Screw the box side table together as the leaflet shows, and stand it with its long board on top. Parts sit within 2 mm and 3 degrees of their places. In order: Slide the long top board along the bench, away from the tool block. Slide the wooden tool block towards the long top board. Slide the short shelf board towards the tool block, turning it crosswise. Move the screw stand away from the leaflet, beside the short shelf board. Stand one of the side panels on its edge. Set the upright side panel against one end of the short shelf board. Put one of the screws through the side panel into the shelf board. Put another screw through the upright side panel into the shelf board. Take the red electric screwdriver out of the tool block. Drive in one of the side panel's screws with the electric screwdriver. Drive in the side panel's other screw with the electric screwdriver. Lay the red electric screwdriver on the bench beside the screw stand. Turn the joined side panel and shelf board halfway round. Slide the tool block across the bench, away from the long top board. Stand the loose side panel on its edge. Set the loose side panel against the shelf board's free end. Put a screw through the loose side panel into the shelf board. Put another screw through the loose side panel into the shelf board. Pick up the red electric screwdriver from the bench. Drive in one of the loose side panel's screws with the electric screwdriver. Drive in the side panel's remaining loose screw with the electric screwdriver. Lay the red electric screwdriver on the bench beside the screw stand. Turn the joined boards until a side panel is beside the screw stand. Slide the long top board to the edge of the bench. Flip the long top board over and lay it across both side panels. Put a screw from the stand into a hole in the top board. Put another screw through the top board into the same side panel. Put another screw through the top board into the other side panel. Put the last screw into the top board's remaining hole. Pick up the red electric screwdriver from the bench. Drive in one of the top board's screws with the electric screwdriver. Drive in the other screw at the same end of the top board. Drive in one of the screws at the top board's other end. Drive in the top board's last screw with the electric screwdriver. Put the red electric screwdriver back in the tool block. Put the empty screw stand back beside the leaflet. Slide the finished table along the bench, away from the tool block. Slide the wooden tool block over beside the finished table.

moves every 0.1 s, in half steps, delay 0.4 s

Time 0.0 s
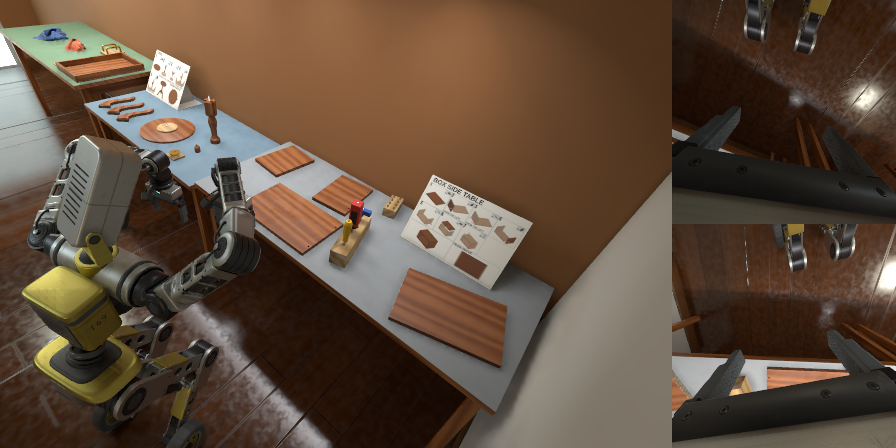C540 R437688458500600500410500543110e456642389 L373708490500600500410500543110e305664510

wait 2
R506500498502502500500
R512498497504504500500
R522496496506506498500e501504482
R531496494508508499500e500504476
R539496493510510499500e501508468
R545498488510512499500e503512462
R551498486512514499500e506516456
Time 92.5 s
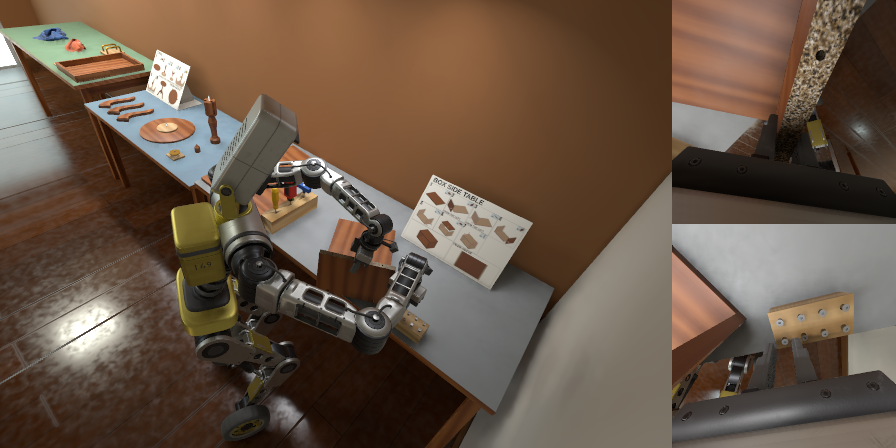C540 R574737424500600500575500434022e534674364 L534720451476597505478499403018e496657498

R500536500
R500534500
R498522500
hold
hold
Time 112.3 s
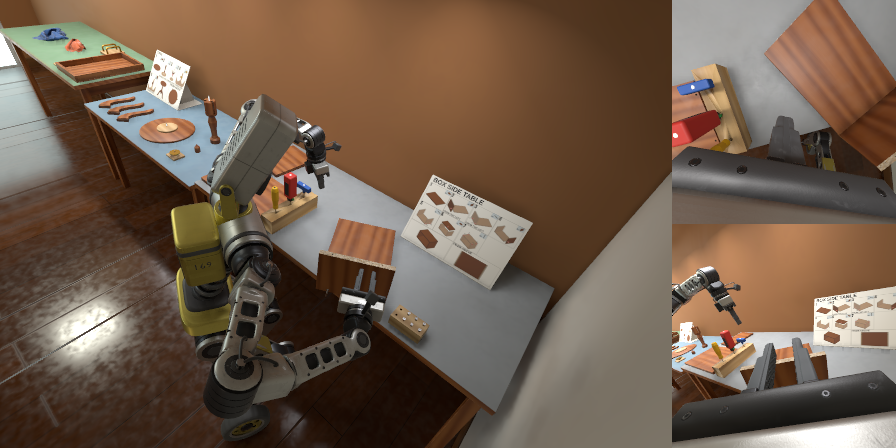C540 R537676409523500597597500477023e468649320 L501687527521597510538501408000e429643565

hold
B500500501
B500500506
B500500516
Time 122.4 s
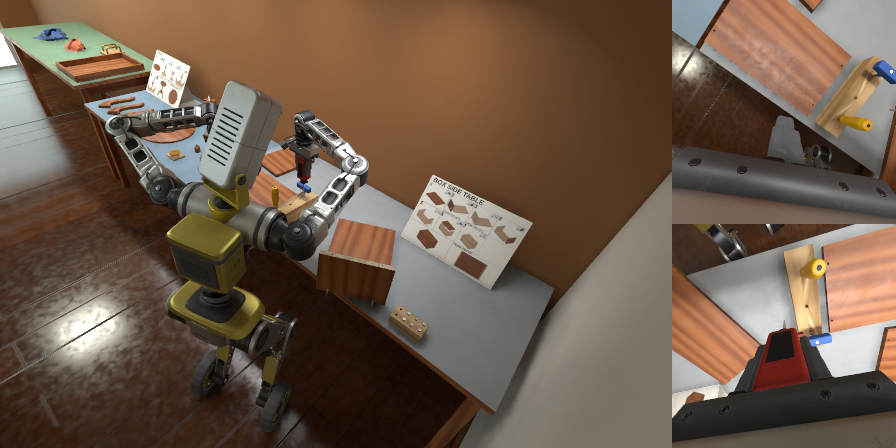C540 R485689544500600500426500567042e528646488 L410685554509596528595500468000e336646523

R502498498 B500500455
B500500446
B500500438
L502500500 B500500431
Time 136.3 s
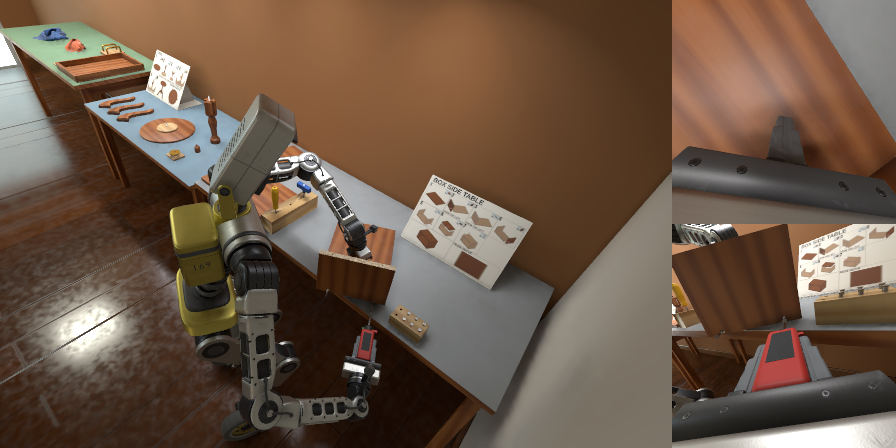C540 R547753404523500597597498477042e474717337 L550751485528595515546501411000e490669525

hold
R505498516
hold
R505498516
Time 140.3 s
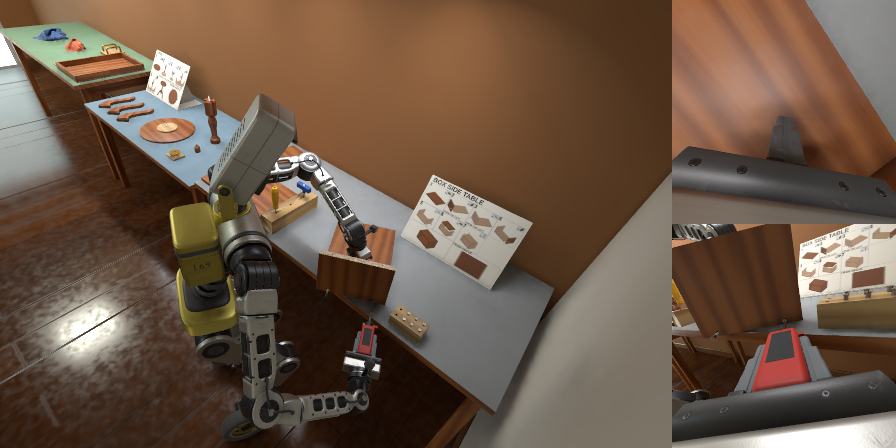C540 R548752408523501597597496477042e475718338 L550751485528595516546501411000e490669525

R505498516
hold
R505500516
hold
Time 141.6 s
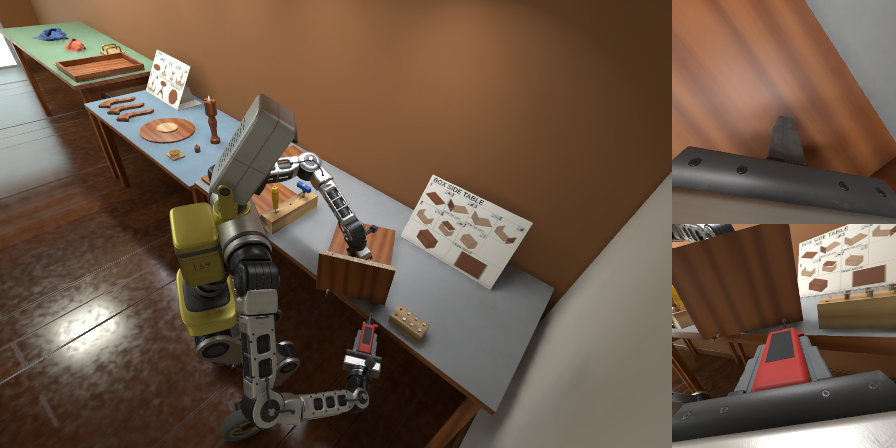C540 R548752409523501597597498477042e475718338 L550751485528595516546501411000e490669525

hold
R507500519
hold
hold
R506498521
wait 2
R505498518
hold
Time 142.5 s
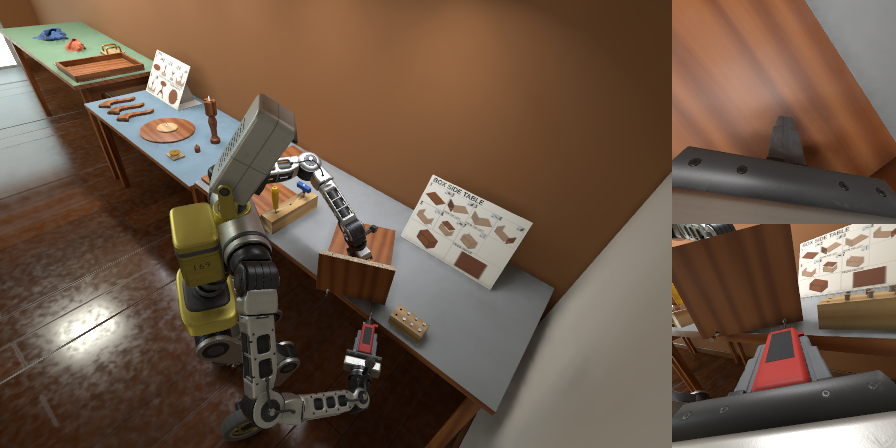C540 R549753409523501597597497477042e475719338 L550751485528595516546501411000e490669525

hold
hold
hold
hold
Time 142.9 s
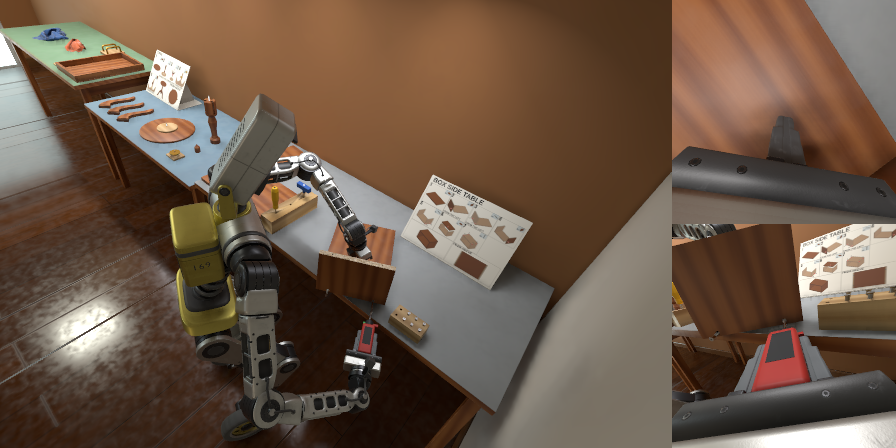C540 R549752409523501597597496477042e475718338 L550751485528595516546501411000e490669525

R506500521
hold
hold
R506498521
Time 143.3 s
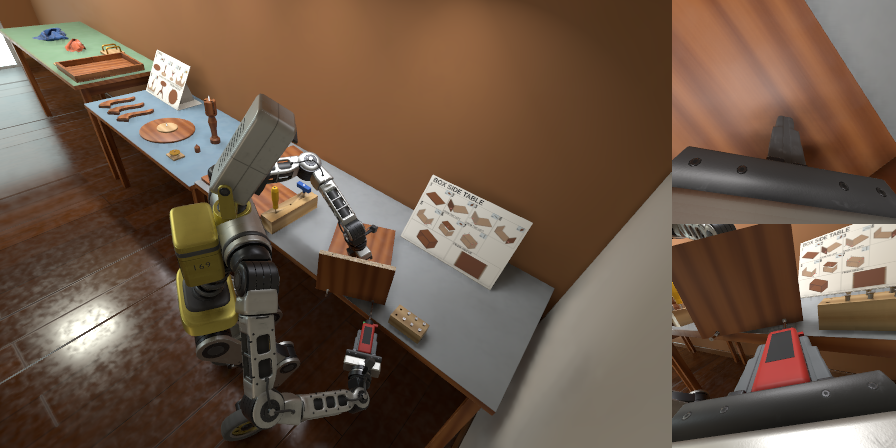C540 R549752409523501597597496477042e475718338 L550751485528595516546501411000e490669525

R506498521
hold
hold
hold
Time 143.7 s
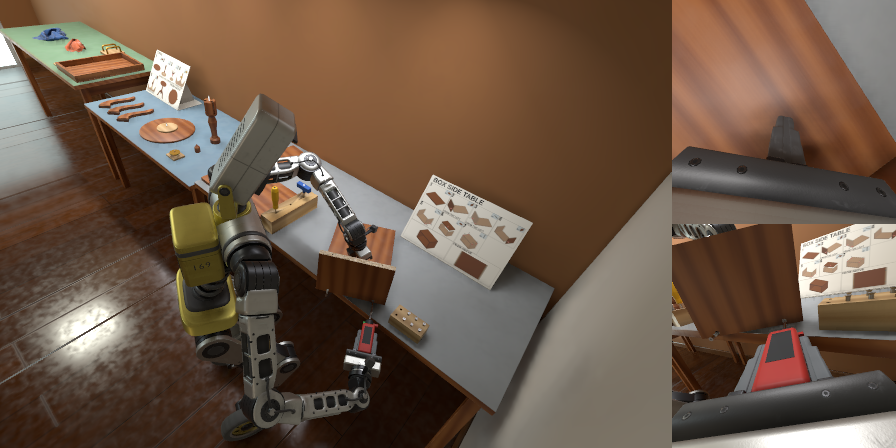C540 R549753410523501597597496477042e475719338 L550751485528595516546501411000e490669525

hold
hold
hold
hold
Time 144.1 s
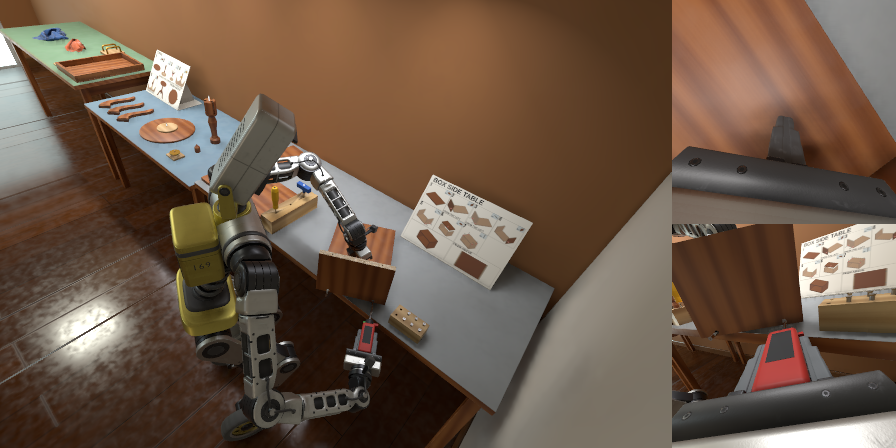C540 R549752410523501597597495478042e475719339 L550751485528595516546501411000e490669525

R505500514505502508500
R502500504503502506500
R500500498504502502500
R500500494502500500500
R502498496502500500500
hold
R502500498
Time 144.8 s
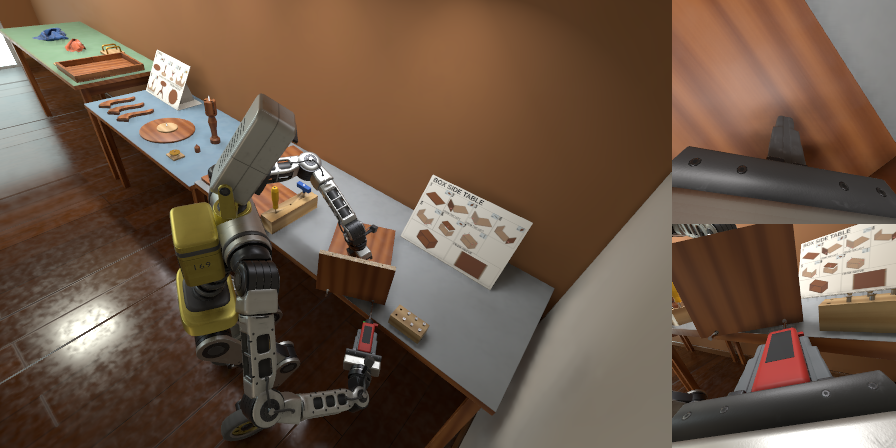C540 R548752410523501597597494477042e475719339 L550751485528595515546500411000e490669525

R502500500502500498500
R502500500
hold
hold
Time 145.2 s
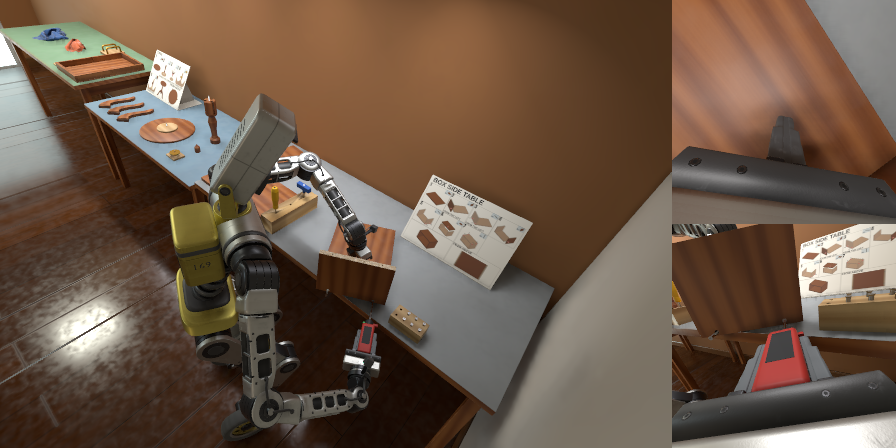C540 R548752409523501597597494477042e474719338 L550751485528595515546500411000e490669525

R499500484
R493500465
R482504450
R470504447
R444504469502500504500
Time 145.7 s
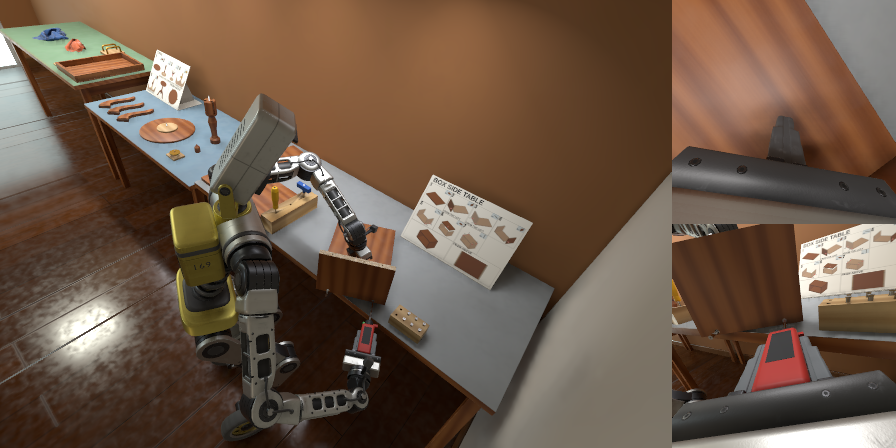C540 R548752409523501597597494477042e474718338 L550751485528595515546501411000e490669525

R422504500
R411502515502498504500
R409502515502498504500
R409504515504498504500
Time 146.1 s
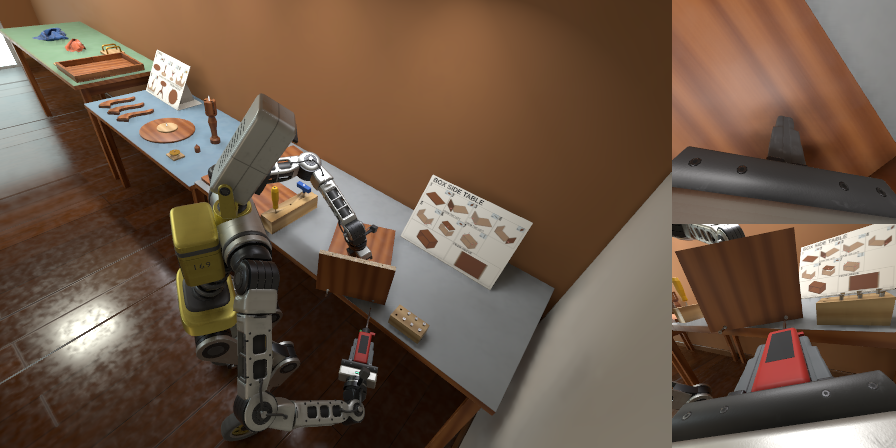C540 R543752398524500597597494476042e467715334 L550751485528595515546501411000e490669525

R409504515504500504500e436474497
R409502515502500504500
R415502513502498504500
R449502508
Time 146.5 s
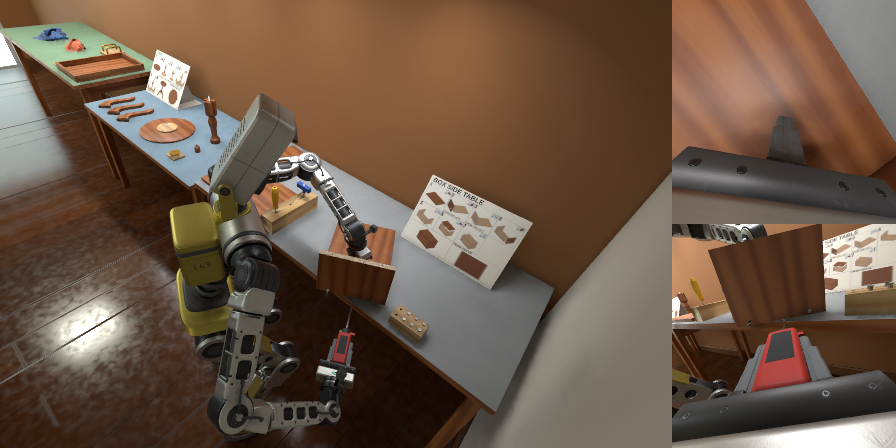C540 R523753401523500597597497477042e452711333 L550751485528595515546501411000e490669525

R484502503
R502500500500500502500
hold
hold
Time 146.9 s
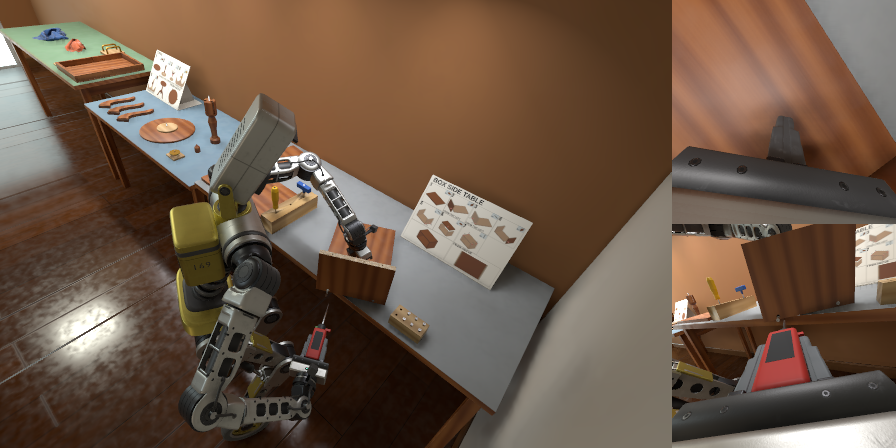C540 R504753404523499597597500477042e441705333 L550751485528595515546500411000e490669525

R508504521498500500500
R515506537
R512502529
hold
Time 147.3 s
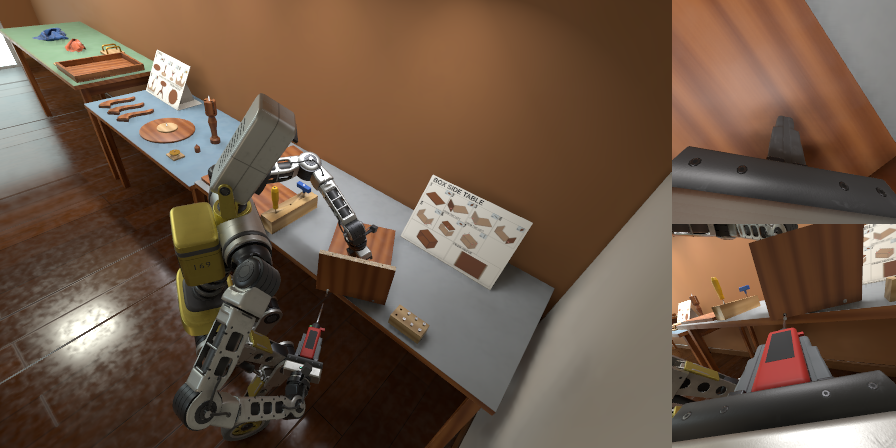C540 R503753404523499597597500477042e441705333 L550751485528595515546500411000e490669525

hold
hold
hold
R503500508
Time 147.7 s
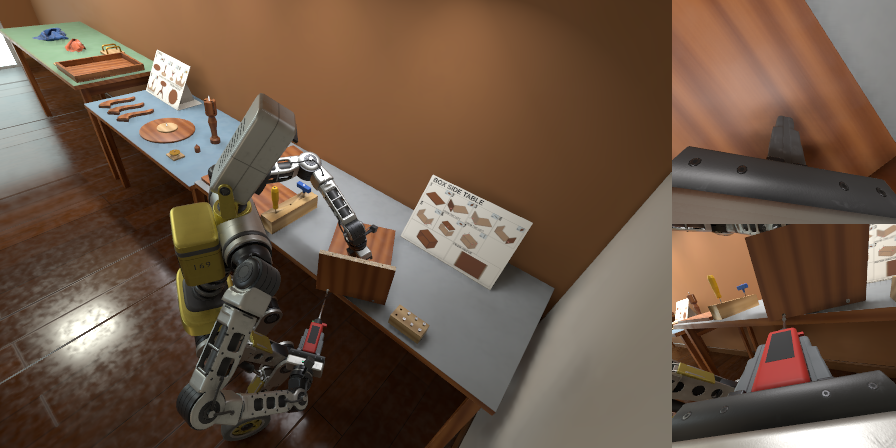C540 R505753409523500597597500477042e442707334 L550751485528595515546500411000e490669525

R505500514
R505500514
R505500512
R505500510
R505500508
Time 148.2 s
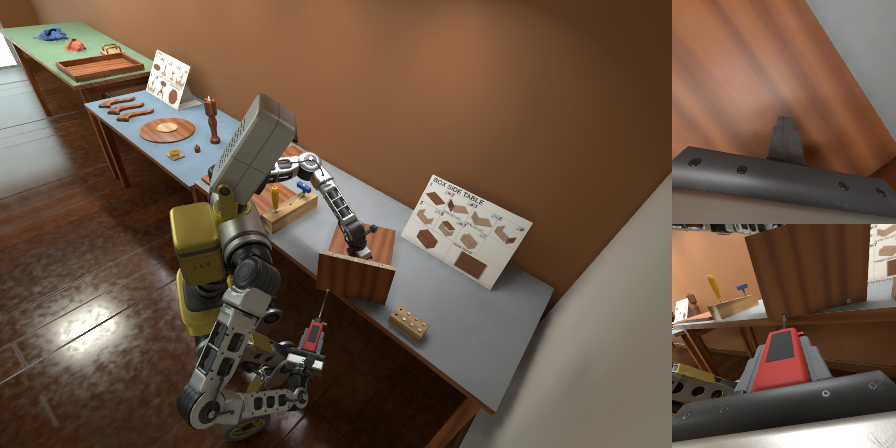C540 R505753410523500597597500477042e442707334 L550751485528595515546501411000e490669525

R505502510
R505502512
R505500512
hold
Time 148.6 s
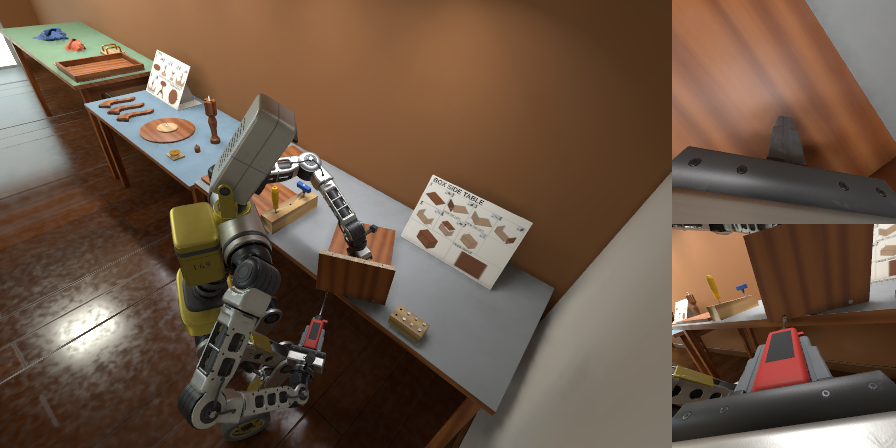C540 R505753412523500597597500477042e442708334 L550751485528595515546501411000e490669525

R505500510
R505500512
hold
R505500512
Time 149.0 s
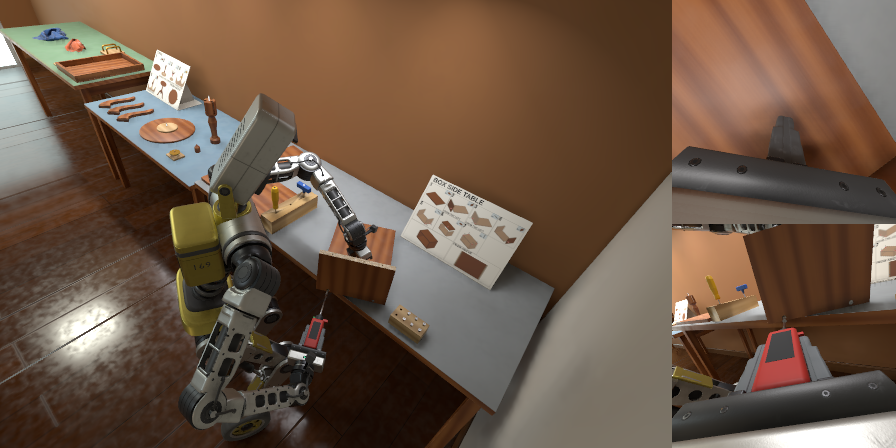C540 R506753412523499597597500477042e442709335 L550751485528595515546501411000e490669525

R507500513
R507502515
R505502514
R503502514498500502500
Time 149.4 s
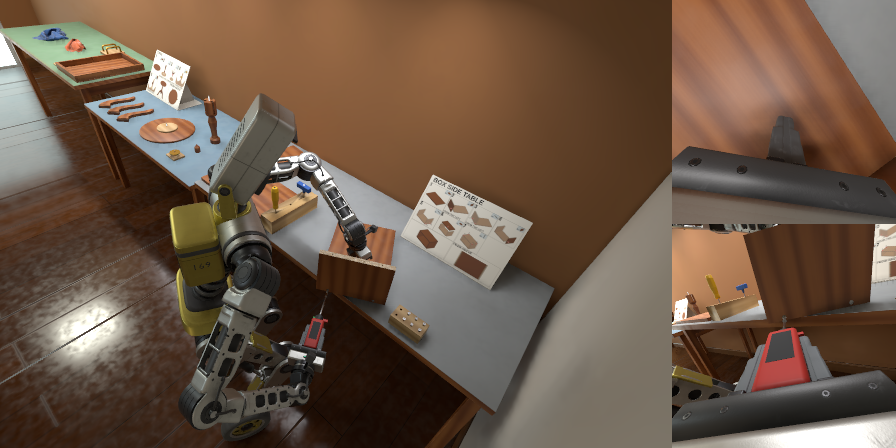C540 R506753412523499597597499477042e442709335 L550751485528595516546501411000e490669525

R503500514
R503500514
R505498514
R507498513
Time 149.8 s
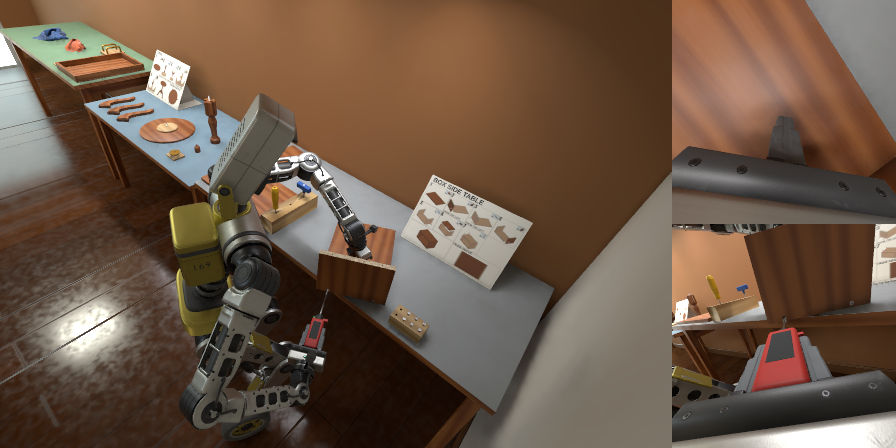C540 R506753413523499597597499477042e442709335 L550751485528595516546501411000e490669525

R509500513
R509502511
R507504513
R507506513
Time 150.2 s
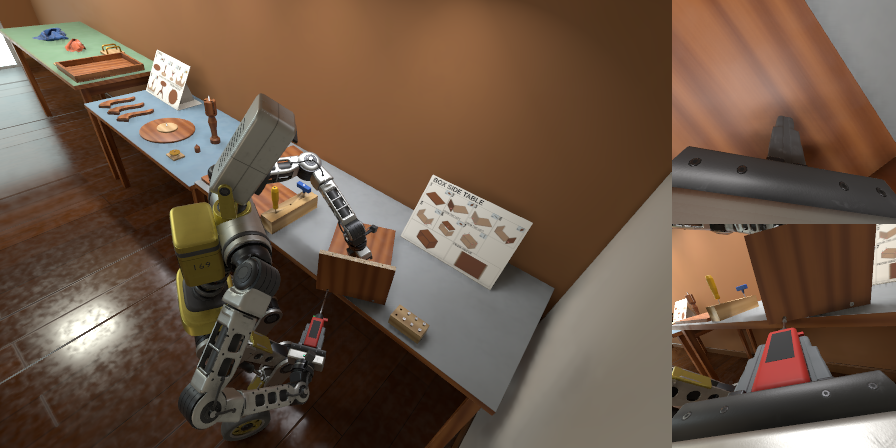C540 R506753413523500597597499477042e442709335 L550751485528595516546501411000e490669525

R503506514
hold
R503502514
R507498515
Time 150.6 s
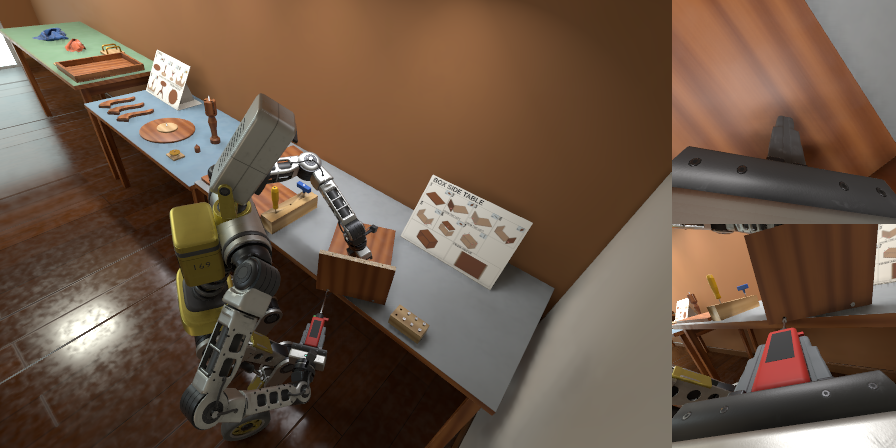C540 R506753414522499598598498478042e443710335 L550751485528595515546501411000e490669525

hold
hold
R507500513
R507500515
